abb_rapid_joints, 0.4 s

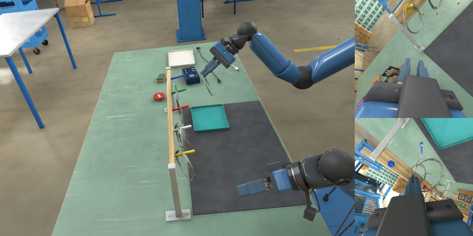R joints -1 49 90 17 -87 119, 780 -138 1089, 74 30 -60, -66 47 -58, 1. L joints 25 28 110 28 -83 -70, 675 377 1015, 86 -11 -50, -45 -61 -65, 22. Torso joints 558. Camera 755 860 1614, 12 -80 -59, -99 -8 -9
T_ROB_R: MoveAbsJ [-1.1,48.7,89.7,16.8,-87.5,119.5], vmax, fine, tool0;
T_ROB_R: g_MoveTo 1.3;
T_ROB_L: MoveAbsJ [24.8,27.7,109.7,27.7,-82.5,-69.6], vmax, fine, tool0;
T_ROB_L: g_MoveTo 22.2;
Set_torso [557.5];

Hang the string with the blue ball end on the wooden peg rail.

T_ROB_R: MoveAbsJ [5.3,51.1,83.6,23.4,-79.6,112.8], vmax, fine, tool0;
T_ROB_R: g_MoveTo 0.2;
